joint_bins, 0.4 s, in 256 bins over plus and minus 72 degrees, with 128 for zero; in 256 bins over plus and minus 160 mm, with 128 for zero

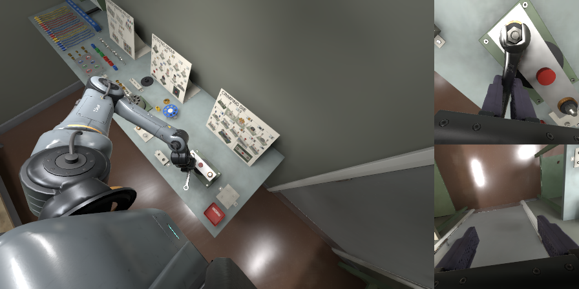R joints 4 136 -4 108 -73 44 112, 355 -504 611, 0 0 -100, 0 100 0, 94. L joints 47 64 -102 123 -51 -42 -5, 215 276 120, 1 0 -100, 63 -78 0, 18. Torso joints 683. Base. Head 45 69. Camera 199 39 930, 26 26 -93, 71 -71 0

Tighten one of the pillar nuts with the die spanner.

128 128 128 128 128 128 128 255 128 135 124 130 135 129 92 20 128 128 128 128 128 128
